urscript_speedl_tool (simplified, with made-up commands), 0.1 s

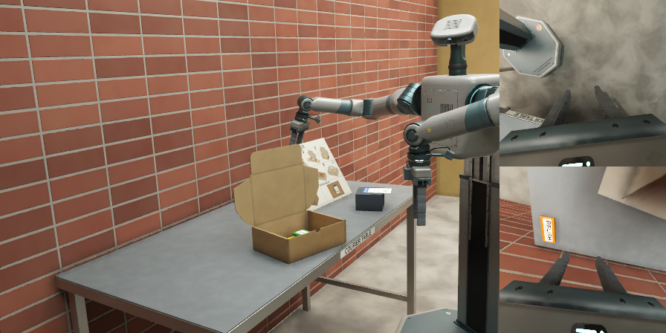R 199 438 2524, -26 95 15, -52 -1 -85, 65. L 485 480 1446, 0 100 0, -17 0 -99, 60. Base. Camera 624, -1 20 98, 100 6 0

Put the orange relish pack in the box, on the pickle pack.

right: speedl(in_tool([0.025, -0.189, 0.139, 0.00, 0.00, 0.00]), a=5)
right: rq_move(125)
left: speedl(in_tool([0.000, 0.000, 0.000, 0.00, 0.00, 0.00]), a=5)
left: rq_move(136)
set_base([0.000, 0.000, 0.00])
